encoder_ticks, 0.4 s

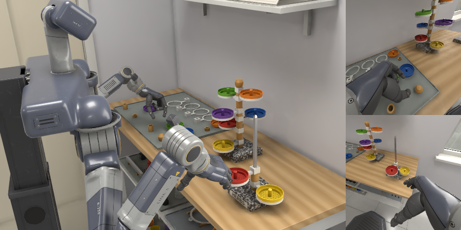R joints 94 55 -48 121 96 -104 22, 322 -291 1072, -13 47 -87, 99 12 -8, 96, tips 15 -12 123, 21 106 124, 4 106 125, -13 107 122, -28 104 102. L joints 92 59 -60 76 92 -86 -20, 416 472 967, -2 -48 -88, -100 7 -2, 20, tips 15 -23 124, 16 -71 126, 6 -44 74, -10 -40 66, -21 -39 60. Torso joints 586. Base. Camera 8 -1141 1631, 26 89 -37, 95 -31 -7
3116,2668,1502,3420,3136,868,2296,96,15,-12,123,21,106,124,4,106,125,-13,107,122,-28,104,102,3092,2714,1370,2911,3097,1070,1816,20,15,-23,124,16,-71,126,6,-44,74,-10,-40,66,-21,-39,60,586,0,0,2048

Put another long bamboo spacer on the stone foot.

3116,2668,1502,3419,3136,868,2296,96,15,-12,123,21,106,124,4,106,125,-13,107,122,-28,104,102,3054,2767,1397,2666,3116,1037,1626,21,15,-22,124,16,-72,126,6,-44,74,-10,-40,65,-21,-39,60,586,0,0,2048
